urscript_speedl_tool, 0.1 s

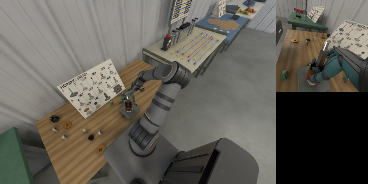R -70 636 390, 0 88 -47, -100 -1 -2, 42, tips 12 2 105, 12 76 106, 5 37 61. Base. Camera 762, 0 80 61, 100 0 0

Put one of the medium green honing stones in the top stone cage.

speedl(in_tool([-0.013, 0.002, -0.105, -0.02, -0.04, 0.04]), a=5)
rq_move(173)
set_thumb([0.000, 0.021, 0.000])
set_index([0.000, -0.024, 0.000])
set_middle([0.000, 0.000, 0.000])
set_base([0.000, 0.000, 0.00])
